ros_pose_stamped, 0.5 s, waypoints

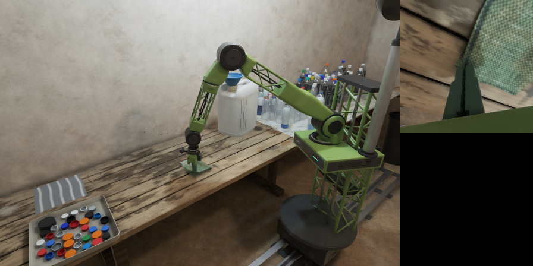R 832 -13 722, 0 -1 -100, -36 -93 1, 2. Base. Camera 910 1210 1569, -9 -90 -43, -99 11 -4
pose: {position: {x: 0.8324, y: -0.0133, z: 0.7217}, orientation: {x: 0.983, y: -0.181, z: 0.001, w: 0.003}}
gripper: {position: 0.0018}
base: {forward: 0.0000, left: 0.0000, turn_left: 0.000}

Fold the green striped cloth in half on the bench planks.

pose: {position: {x: 0.8358, y: -0.0060, z: 0.7002}, orientation: {x: 0.985, y: -0.172, z: 0.001, w: 0.004}}
gripper: {position: 0.0000}
base: {forward: 0.0000, left: 0.0001, turn_left: 0.000}
